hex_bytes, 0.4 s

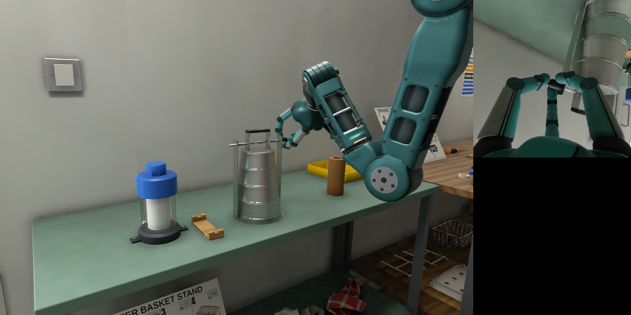R 142 150 923, -46 70 56, -82 -8 -57, 14, tips 0 -13 152, 13 8 152, -14 8 152. Base. Camera 363, 0 22 98, 100 0 0

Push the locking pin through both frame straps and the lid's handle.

800800800800800800E168007CD80688B82D82E78F81F81E800800800
